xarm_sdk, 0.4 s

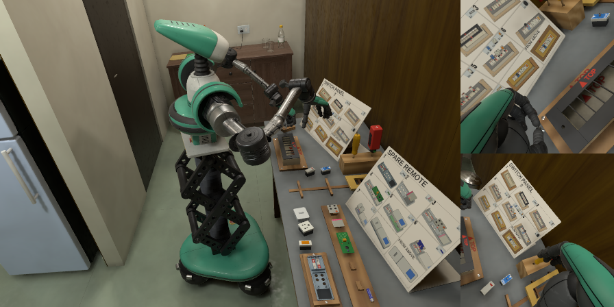R 412 -252 323, 1 0 -100, 91 41 1, 96, tips 15 -12 123, 21 106 124, 4 106 125, -13 107 122, -28 104 102. L 452 117 89, -12 2 -99, -89 45 11, 0, tips 18 -35 106, 19 -54 108, 7 -44 64, -10 -41 58, -22 -41 52. Base. Camera -162 -1321 993, 16 81 -56, 96 -26 -10
right.set_servo_cartesian([411.9, -252.5, 323.3, 179.6, 0.1, 114.2])
right.set_gripper_position(850)
right.move_thumb(15.0, -12.1, 123.1)
right.move_index(21.1, 105.7, 124.2)
right.move_middle(4.0, 106.3, 125.3)
right.move_ring(-12.5, 106.7, 121.6)
right.move_little(-28.1, 104.4, 102.2)
left.set_servo_cartesian([451.7, 116.7, 89.4, 173.5, -2.0, -116.8])
left.set_gripper_position(0)
left.move_thumb(17.7, -34.7, 106.1)
left.move_index(19.4, -53.9, 107.9)
left.move_middle(6.7, -44.3, 64.1)
left.move_ring(-9.7, -41.5, 57.7)
left.move_little(-21.8, -41.3, 51.8)
base.move(0.0, 0.0, 0.0)

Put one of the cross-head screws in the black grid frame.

right.set_servo_cartesian([412.1, -252.5, 323.2, 179.6, 0.1, 114.2])
right.move_thumb(14.9, -12.0, 123.1)
right.move_index(21.1, 105.6, 124.3)
right.move_ring(-12.6, 106.7, 121.6)
left.set_servo_cartesian([437.7, 96.4, 87.3, 172.8, -1.5, -105.9])
left.set_gripper_position(4)
left.move_thumb(17.8, -38.3, 104.1)
left.move_index(19.9, -50.1, 105.9)
left.move_ring(-9.7, -41.6, 57.6)
left.move_little(-21.2, -40.4, 52.4)
base.move(0.0, -0.1, 0.0)
